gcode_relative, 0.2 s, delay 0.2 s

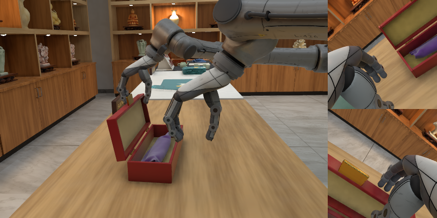R 833 17 968, 0 0 -100, 100 -3 0, 47, tips 13 19 134, 25 83 135, 7 83 135, -11 84 132. L 634 313 961, 0 0 -100, -100 3 0, 47, tips 13 -19 134, 25 -83 135, 6 -83 135, -11 -83 131. Base. Camera 619 889 1165, 13 -96 -25, -99 -13 -3

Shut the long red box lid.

T1 G91 G1 X-20.0 Y0.0 Z3.9 A0.0 B0.0 C0.0 S47.6
T2 G91 G1 X0.1 Y0.3 Z-0.2 A0.0 B0.0 C0.0 S47.6
